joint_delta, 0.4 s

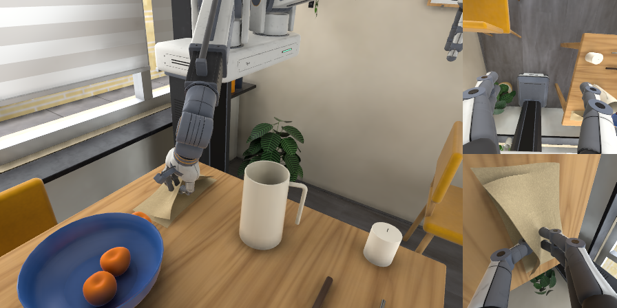R joints 60 65 90 -17 -88 127, 172 -527 768, -44 17 -88, -89 0 45, 0, tips 0 -10 147, 12 6 148, -12 8 148. L joints -22 104 264 0 -104 112, 666 -80 1126, 0 0 -100, 0 -100 0, 126, tips 0 75 145, 12 -74 147, -12 -74 147. Torso joints 693. Camera 646 -978 1243, -48 72 -50, 82 57 3

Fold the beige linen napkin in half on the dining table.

R483487515501503520500t500509496i500493497m500495498
